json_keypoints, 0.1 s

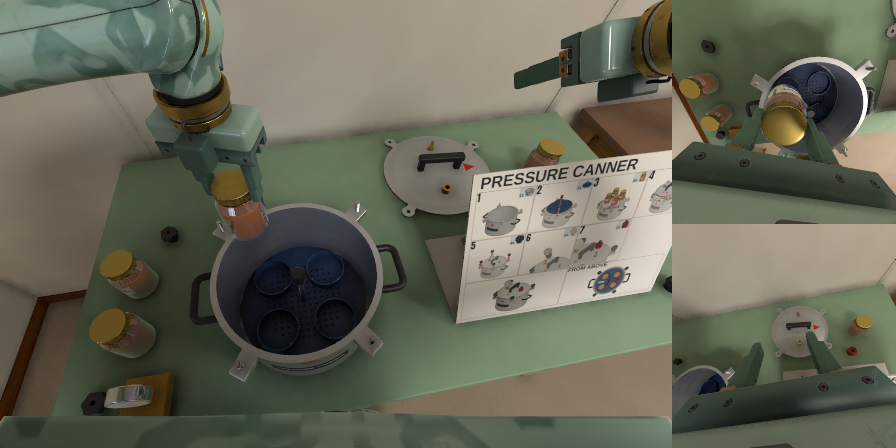R 513 -273 392, 71 18 -69, 24 -97 0, 60. L 411 140 291, 0 0 -100, -17 -98 0, 55. Base. Head 0 56. Camera 131 -1 618, 56 0 -83, 0 -100 0
{"right": {"points": [428.7, -293.9, 474.0, 503.7, -233.8, 391.8, 523.2, -311.4, 391.7]}, "left": {"points": [410.4, 140.1, 410.6, 404.1, 103.1, 290.7, 417.1, 176.7, 290.6]}, "base": [0.0, 0.0, 0.000], "head": [0.000, 0.978]}

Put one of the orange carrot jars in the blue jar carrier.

{"right": {"points": [428.9, -293.5, 473.9, 503.9, -233.4, 391.7, 523.4, -311.0, 391.7]}, "left": {"points": [395.0, 128.0, 365.2, 389.7, 96.0, 245.3, 400.4, 159.7, 245.2]}, "head": [0.000, 0.979]}
